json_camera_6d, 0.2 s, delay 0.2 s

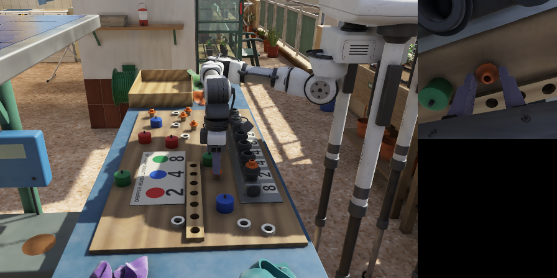R 21 79 1002, 0 91 42, -3 42 -91, 33. Base. Camera 548, 0 -91 -42
{"arm": {"position": [0.021, 0.079, 1.002], "rotation": [1.000, 0.013, -0.026, -0.028, 0.417, -0.908], "gripper": 0.033}, "base": [0.000, 0.000, 0.000]}

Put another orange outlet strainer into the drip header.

{"arm": {"position": [0.021, 0.081, 1.003], "rotation": [1.000, 0.012, -0.025, -0.028, 0.417, -0.908], "gripper": 0.013}, "base": [0.000, 0.000, 0.000]}
